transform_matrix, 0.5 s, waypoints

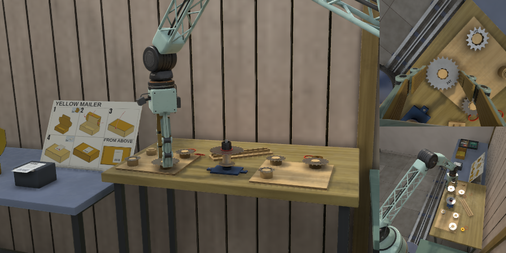R 860 -387 50, 0 0 -100, 56 -83 0, 94. Base. Camera 228 912 463, 37 -90 -21, -93 -37 -4
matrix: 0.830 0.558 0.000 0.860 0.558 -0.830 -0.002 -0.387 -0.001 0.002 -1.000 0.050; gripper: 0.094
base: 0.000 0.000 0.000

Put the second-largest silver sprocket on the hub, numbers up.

matrix: 0.849 0.528 0.004 0.810 0.528 -0.849 0.000 -0.398 0.003 0.002 -1.000 0.121; gripper: 0.085
